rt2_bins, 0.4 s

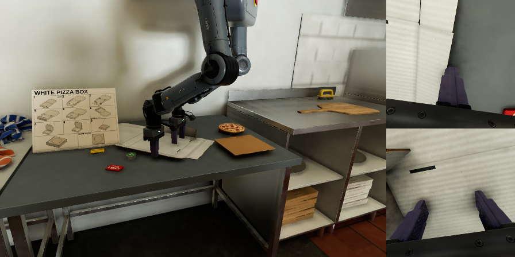R 238 -15 15, 0 0 -100, 1 100 0, 79. L 240 219 24, 0 1 -100, 0 100 1, 0. Base. Camera -278 1043 461, 36 -88 -31, -92 -39 2

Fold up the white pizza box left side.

0 128 128 128 128 128 128 40 128 100 151 128 128 128 255 128 128 128
